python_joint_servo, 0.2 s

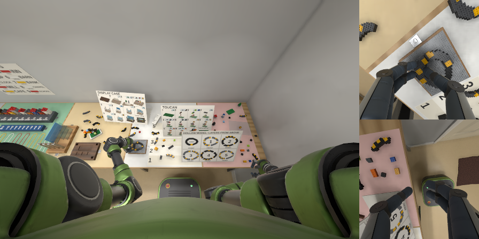R joints 76 -14 106 39 -80 104, 223 -501 133, 0 0 -100, -100 5 0, 26, tips 0 -22 145, 12 21 147, -12 21 147. L joints 38 -3 81 40 -75 89, 401 389 47, -2 1 -100, 74 -68 -2, 13, tips 0 16 145, 12 -13 146, -12 -13 146. Torso joints 816. Base. Head 0 59. Camera 100 0 1006, 51 0 -86, 0 -100 0
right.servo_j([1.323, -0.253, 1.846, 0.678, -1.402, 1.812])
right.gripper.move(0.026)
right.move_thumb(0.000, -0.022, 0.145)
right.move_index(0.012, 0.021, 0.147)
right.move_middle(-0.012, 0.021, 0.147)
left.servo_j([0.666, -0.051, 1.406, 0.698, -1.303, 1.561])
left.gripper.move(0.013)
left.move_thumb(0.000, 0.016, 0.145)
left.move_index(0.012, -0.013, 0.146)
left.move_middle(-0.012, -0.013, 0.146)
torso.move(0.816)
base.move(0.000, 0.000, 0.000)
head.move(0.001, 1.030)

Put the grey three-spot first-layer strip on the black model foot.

left.servo_j([0.662, -0.044, 1.384, 0.701, -1.289, 1.554])
left.gripper.move(0.000)
left.move_thumb(0.000, 0.012, 0.144)
left.move_index(0.012, -0.010, 0.145)
left.move_middle(-0.012, -0.010, 0.145)
